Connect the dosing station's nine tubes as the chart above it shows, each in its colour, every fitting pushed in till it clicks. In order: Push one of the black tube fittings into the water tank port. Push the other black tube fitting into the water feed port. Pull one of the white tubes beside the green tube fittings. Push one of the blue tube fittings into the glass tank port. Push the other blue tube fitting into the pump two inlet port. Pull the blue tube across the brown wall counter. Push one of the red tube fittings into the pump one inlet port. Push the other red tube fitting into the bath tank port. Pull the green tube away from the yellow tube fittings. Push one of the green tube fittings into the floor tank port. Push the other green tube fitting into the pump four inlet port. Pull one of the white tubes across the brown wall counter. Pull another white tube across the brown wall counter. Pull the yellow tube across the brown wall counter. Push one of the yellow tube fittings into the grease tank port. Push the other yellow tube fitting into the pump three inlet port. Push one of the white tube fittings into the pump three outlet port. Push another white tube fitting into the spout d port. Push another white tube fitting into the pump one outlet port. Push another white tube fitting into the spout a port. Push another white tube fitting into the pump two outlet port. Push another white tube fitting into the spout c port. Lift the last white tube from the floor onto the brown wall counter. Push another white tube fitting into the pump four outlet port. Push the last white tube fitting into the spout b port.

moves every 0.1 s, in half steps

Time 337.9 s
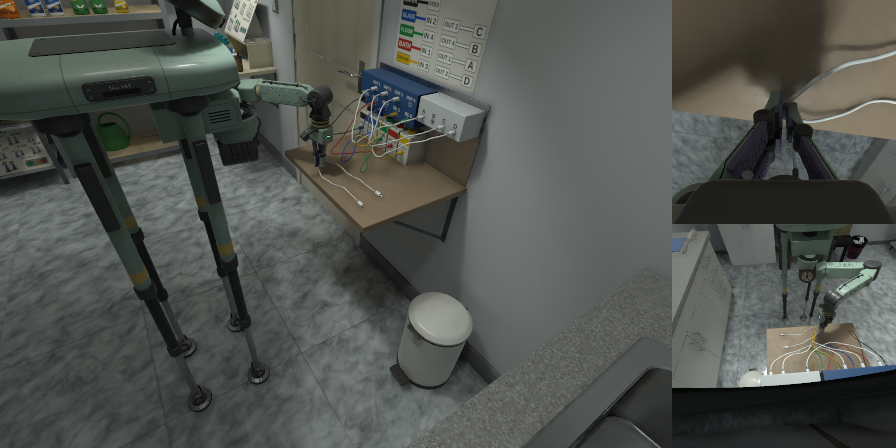C539 R488663541501600500565500424003e403609572

R491532508
R494520506501500501500
R497510503
hold
R500502500
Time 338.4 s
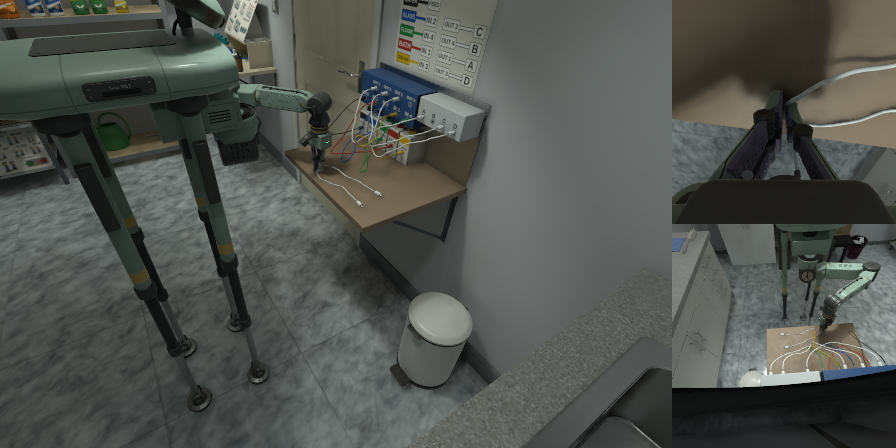C539 R487668543500600500565500424003e402612572

hold
hold
R500500500500500500517
hold
hold
hold
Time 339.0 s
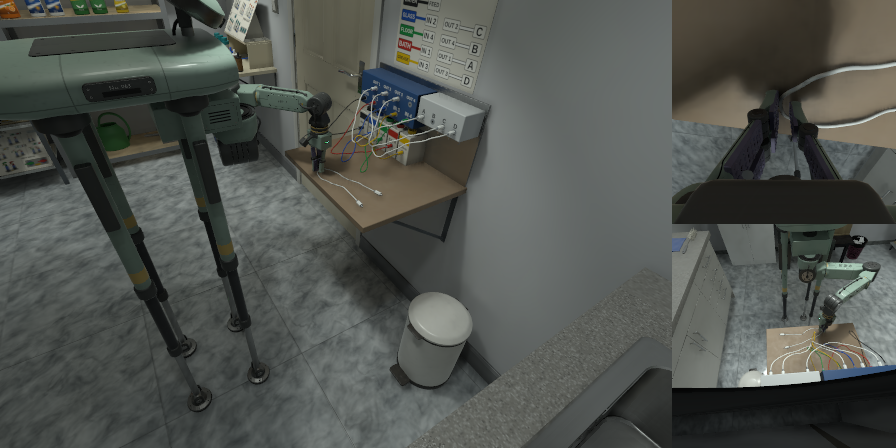C539 R487668543500600500565500424016e402612572

hold
hold
hold
hold
R500478500
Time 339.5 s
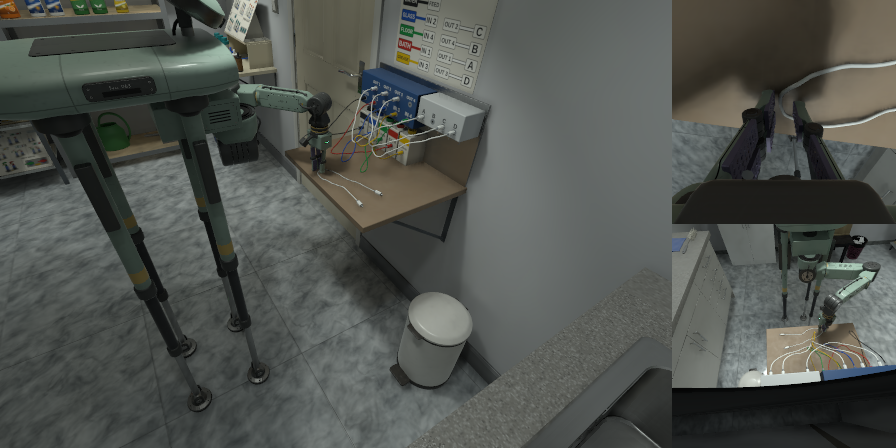C539 R487668543500600500565500424020e402612572

R500454500e500472497
R501432499e504458496
R506422494500502500524
R520430478500514500500
R534450461501528501500
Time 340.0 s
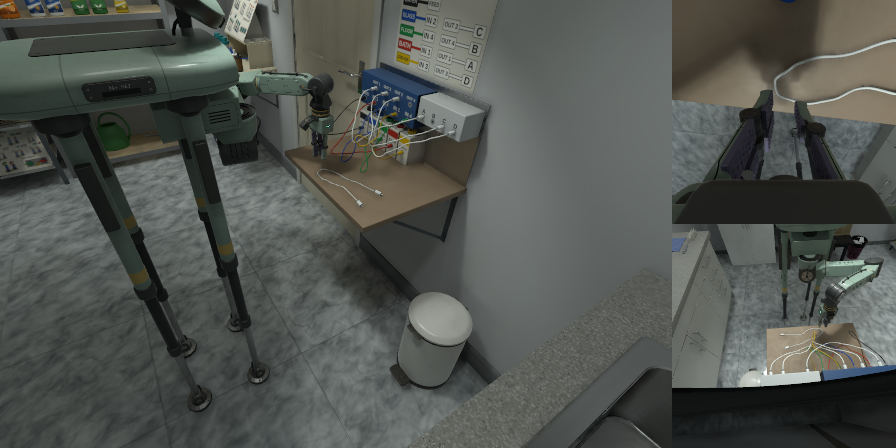C539 R489650540500600500560500420027e404603572

R549474447504544501500
R556492440506556500500
R559500437506562500500e600490508
R557500438506564500500e598490503
R557500436506566497500e598496497
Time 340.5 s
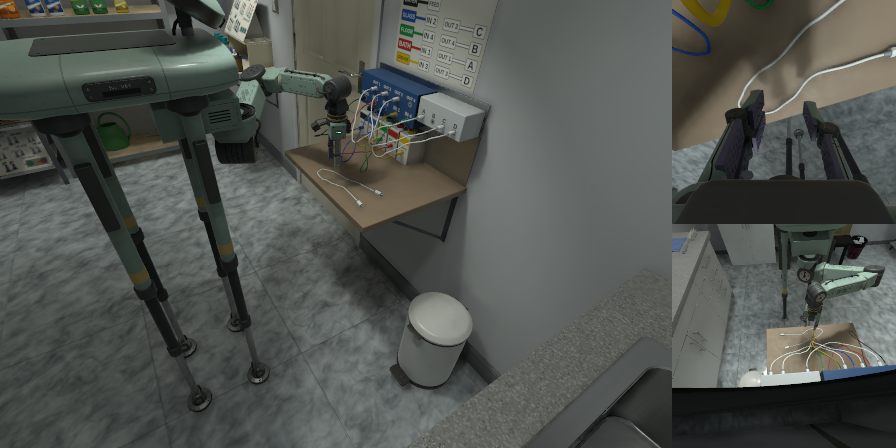C539 R504648524501600506512506401044e429599574

R560500436504564496500e592500494
R560500439504564496500
R564502443504564496500
R570510451503564494500
R574516464503564494500e571520484
